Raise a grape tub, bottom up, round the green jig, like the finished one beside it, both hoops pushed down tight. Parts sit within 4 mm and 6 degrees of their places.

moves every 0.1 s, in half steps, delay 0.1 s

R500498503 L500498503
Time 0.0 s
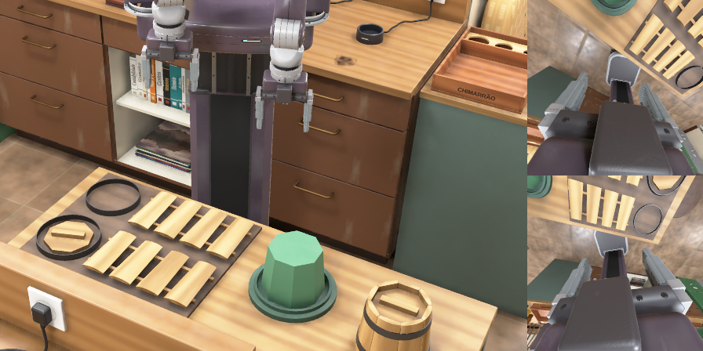C536 R458748674500600500400500507094e448633713 L521763659500600500400500507094e526644691

B500504496
B501513487
B502526474
B504538462
B505548452
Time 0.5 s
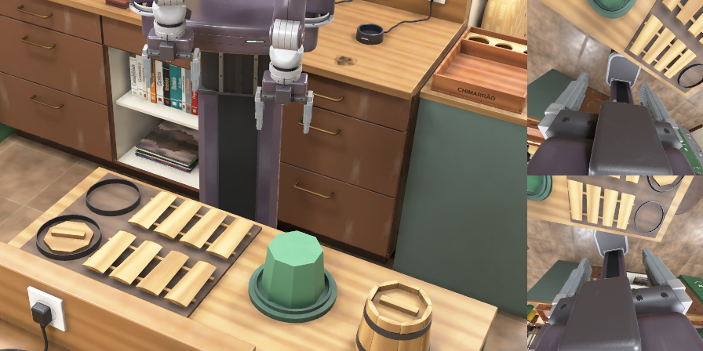C536 R460748675500600500401500514094e455633714 L523763656501600500401501514094e531644687

B506556444
B507560439
B508561438
B507560440
B506555445
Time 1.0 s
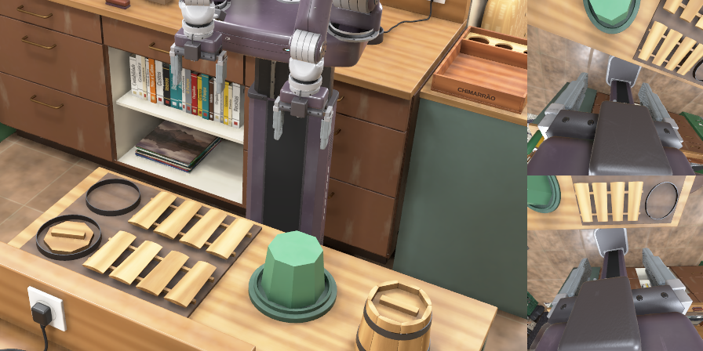C536 R476748675500600501407500536094e477633715 L532763642500600500407500536094e546644671

B505548451
B504538461
B503527473
B502514486
hold
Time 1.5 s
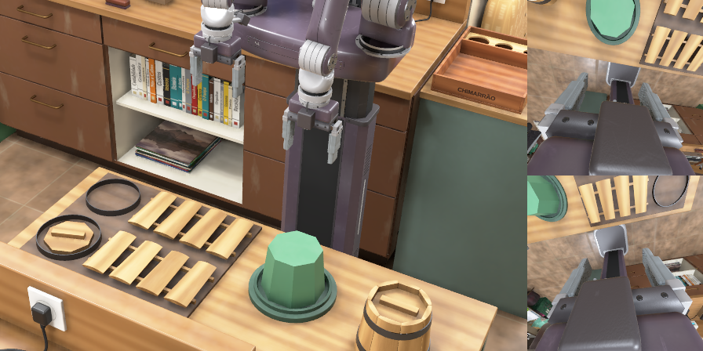C536 R484748673500600501412500547094e489633713 L535763633500600501412500548094e552644661

hold
hold
hold
hold
L504500498
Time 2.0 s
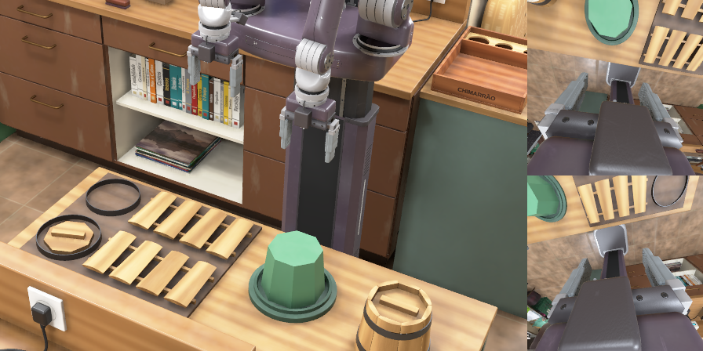C536 R482748674500600500412500547094e489633713 L534763634500600500412500548094e552644661

hold
hold
hold
hold
R501504501 L501504501
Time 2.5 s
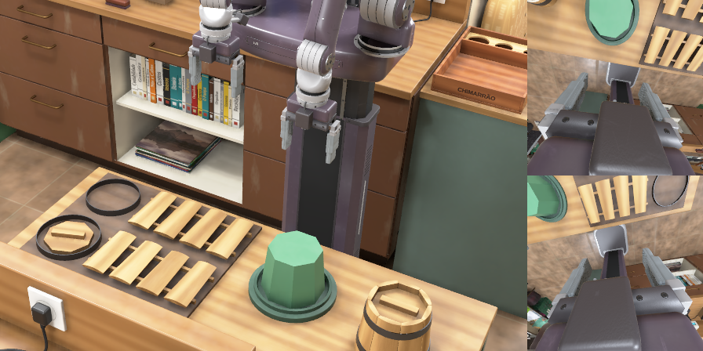C536 R483748674500600501412500547094e490633713 L534763634500600500412500548094e552644661

R501514501e500516500 L501516501e500516500
R501530501e500532503 L501530501e501532501
R500544503e500544500 L500542503e500544500
R500552503e500548492 L500552503e497550494
R500548503e500546494 L500548503e498548496
